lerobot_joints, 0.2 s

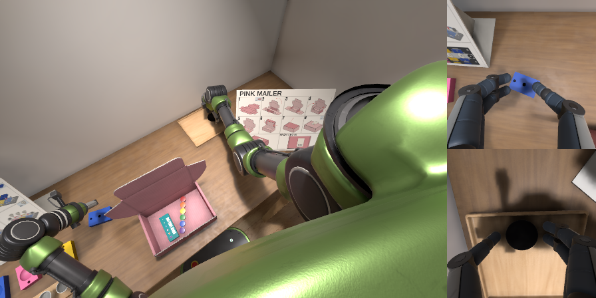R joints 11 28 62 10 -51 155, 697 -336 26, 1 -10 -99, -99 -15 0, 69, tips 0 -43 146, 12 43 146, -12 43 147. L joints 25 -6 122 41 -102 72, 482 321 137, 45 15 -88, 8 -99 -12, 35, tips 0 27 146, 12 -25 147, -12 -25 147. Torso joints 658. Base. Camera 91 -35 846, 42 -26 -87, -52 -85 0
{"right_j1.pos": 10.8, "right_j2.pos": 28.0, "right_j3.pos": 62.2, "right_j4.pos": 10.4, "right_j5.pos": -51.0, "right_j6.pos": 154.8, "right_grip.pos": 55, "right_thumb_x.pos": 0.0, "right_thumb_y.pos": -43.4, "right_thumb_z.pos": 145.9, "right_index_x.pos": 11.5, "right_index_y.pos": 43.0, "right_index_z.pos": 146.5, "right_middle_x.pos": -11.5, "right_middle_y.pos": 42.9, "right_middle_z.pos": 146.6, "left_j1.pos": 25.0, "left_j2.pos": -5.7, "left_j3.pos": 122.4, "left_j4.pos": 41.1, "left_j5.pos": -102.2, "left_j6.pos": 72.5, "left_grip.pos": 28, "left_thumb_x.pos": 0.0, "left_thumb_y.pos": 26.8, "left_thumb_z.pos": 145.8, "left_index_x.pos": 11.5, "left_index_y.pos": -25.3, "left_index_z.pos": 146.5, "left_middle_x.pos": -11.5, "left_middle_y.pos": -25.2, "left_middle_z.pos": 146.6, "t1.pos": 657.7, "forward.pos": 0.0, "left.pos": 0.0, "turn_left.pos": 0.0}

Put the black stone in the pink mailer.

{"right_j1.pos": 10.7, "right_j2.pos": 28.1, "right_j3.pos": 61.4, "right_j4.pos": 10.5, "right_j5.pos": -50.2, "right_j6.pos": 154.7, "right_grip.pos": 55, "right_thumb_x.pos": 0.0, "right_thumb_y.pos": -43.7, "right_thumb_z.pos": 145.9, "right_index_x.pos": 11.5, "right_index_y.pos": 43.3, "right_index_z.pos": 146.5, "right_middle_x.pos": -11.5, "right_middle_y.pos": 43.2, "right_middle_z.pos": 146.6, "left_j1.pos": 25.0, "left_j2.pos": -5.7, "left_j3.pos": 122.4, "left_j4.pos": 41.1, "left_j5.pos": -102.2, "left_j6.pos": 72.5, "left_grip.pos": 28, "left_thumb_x.pos": 0.0, "left_thumb_y.pos": 27.5, "left_thumb_z.pos": 145.3, "left_index_x.pos": 11.5, "left_index_y.pos": -25.2, "left_index_z.pos": 146.6, "left_middle_x.pos": -11.5, "left_middle_y.pos": -25.5, "left_middle_z.pos": 146.7, "t1.pos": 657.6, "forward.pos": -0.2, "left.pos": 0.0, "turn_left.pos": 0.0}
